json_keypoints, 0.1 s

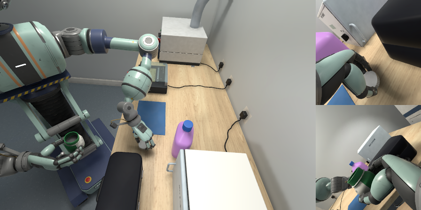R 425 10 182, -17 98 -10, 98 17 -7, 53, tips 16 12 125, 23 80 125, 6 80 125, -10 43 56. L 534 249 31, 0 -1 -100, -97 -26 1, 44, tips 16 -17 124, 24 -74 125, 5 -77 125, -10 -41 57. Camera 804 54 697, -47 48 -74, 67 74 5
{"right": {"points": [446.1, -107.4, 194.6, 389.4, 4.1, 184.7, 461.5, 16.2, 179.7], "thumb": [15.6, 12.1, 124.5], "index": [23.2, 80.3, 125.3], "middle": [6.4, 80.2, 124.9], "ring": [-10.0, 42.9, 55.8]}, "left": {"points": [534.1, 250.7, 150.8, 503.1, 241.0, 31.0, 564.5, 257.5, 30.7], "thumb": [15.8, -17.0, 124.3], "index": [23.8, -74.4, 125.1], "middle": [5.2, -76.5, 125.1], "ring": [-9.9, -41.1, 57.3]}}

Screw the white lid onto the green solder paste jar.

{"right": {"points": [445.7, -107.6, 195.3, 396.4, 5.2, 185.2, 453.9, 14.9, 181.3], "thumb": [21.0, 59.0, 108.6], "index": [21.4, 54.7, 119.4], "middle": [5.4, 56.9, 117.8], "ring": [-10.0, 42.5, 56.1]}, "left": {"points": [522.0, 244.3, 176.8, 499.1, 234.7, 57.0, 544.3, 251.0, 56.7], "thumb": [17.3, -50.4, 114.4], "index": [21.7, -57.4, 121.1], "middle": [5.4, -57.4, 119.1], "ring": [-9.9, -41.2, 57.1]}}
